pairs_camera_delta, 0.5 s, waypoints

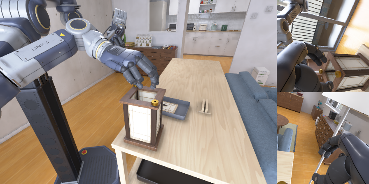R 23 -24 386, 53 76 37, 63 -6 -78, 43, tips 15 18 124, 24 75 125, 6 76 125, -10 40 66, -21 40 59. L -79 -176 662, 46 89 9, 54 -35 76, 43, tips 15 -18 125, 24 -75 125, 6 -76 125, -10 -40 66, -21 -39 60. Base. Camera 512, -3 -88 -47

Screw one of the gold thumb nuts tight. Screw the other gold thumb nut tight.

R: position x=+1 y=+1 z=+0 rotation rx=+0.0 ry=+0.0 rz=+0.1 grip=-1 thumb thumb_x=-1 thumb_y=+0 thumb_z=+0 middle middle_x=+0 middle_y=+0 middle_z=+0 ring ring_x=+0 ring_y=+0 ring_z=+0 little little_x=+0 little_y=+0 little_z=+0 | L: position x=+1 y=+1 z=-1 rotation rx=+0.2 ry=+0.1 rz=+0.1 thumb thumb_x=+0 thumb_y=+0 thumb_z=+0 index index_x=+0 index_y=+1 index_z=+0 middle middle_x=+0 middle_y=+0 middle_z=+0 ring ring_x=+0 ring_y=+0 ring_z=-1 little little_x=+0 little_y=+0 little_z=+0 | base forward=+0 left=+0 turn_left=+0.0
